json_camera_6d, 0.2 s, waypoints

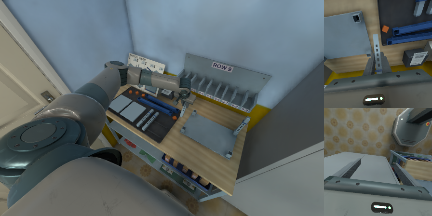R 581 430 332, 0 66 75, -82 -43 37, 128. L 170 -19 867, 21 38 90, -83 -43 37, 19. Base. Head 34 49. Camera 1576, 0 -66 -75
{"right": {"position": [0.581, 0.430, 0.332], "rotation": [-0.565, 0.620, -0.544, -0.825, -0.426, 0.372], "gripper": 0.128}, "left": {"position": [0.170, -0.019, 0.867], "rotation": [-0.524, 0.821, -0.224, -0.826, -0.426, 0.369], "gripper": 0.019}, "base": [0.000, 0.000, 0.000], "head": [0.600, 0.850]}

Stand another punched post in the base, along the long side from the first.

{"right": {"position": [0.582, 0.431, 0.332], "rotation": [-0.566, 0.621, -0.543, -0.825, -0.425, 0.373], "gripper": 0.128}, "left": {"position": [0.210, -0.039, 0.863], "rotation": [-0.468, 0.883, -0.030, -0.826, -0.425, 0.370], "gripper": 0.000}, "base": [0.000, 0.000, 0.000], "head": [0.598, 0.850]}
